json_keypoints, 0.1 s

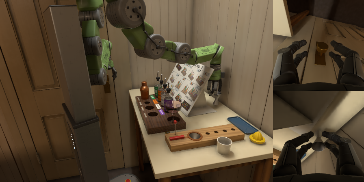R 655 -180 89, 2 -5 -100, 94 33 0, 21, tips 19 -20 145, 18 17 145, -18 24 146, -18 -24 146. L 211 425 151, 6 25 -97, -97 22 0, 65, tips 18 40 147, 18 -41 147, -18 -40 147, -18 40 147. Base. Camera -242 -812 529, 45 81 -36, 86 -51 -7
{"right": {"points": [652.6, -173.9, 208.7, 635.8, -186.6, 88.8, 674.4, -172.9, 89.0], "thumb": [18.7, -19.7, 145.1], "index": [18.4, 17.2, 144.6], "middle": [-18.4, 24.4, 146.1], "ring": [-18.4, -24.5, 146.1]}, "left": {"points": [204.8, 394.5, 266.9, 169.9, 434.1, 151.0, 252.8, 415.1, 150.8], "thumb": [18.5, 40.2, 146.9], "index": [18.4, -40.8, 146.9], "middle": [-18.4, -40.4, 146.9], "ring": [-18.4, 40.1, 146.9]}, "base": [0.0, 0.0, 0.000]}

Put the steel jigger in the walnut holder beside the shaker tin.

{"right": {"points": [636.9, -210.3, 212.2, 616.6, -212.4, 92.2, 656.8, -207.0, 92.2], "thumb": [18.7, -19.7, 145.2], "index": [18.4, 17.4, 144.6], "middle": [-18.4, 17.6, 144.3], "ring": [-18.4, -16.9, 144.2]}, "left": {"points": [204.7, 394.0, 267.1, 170.1, 433.8, 151.2, 252.7, 414.9, 151.1], "index": [18.4, -40.7, 147.0], "middle": [-18.4, -40.4, 147.0], "ring": [-18.4, 40.1, 147.0]}}
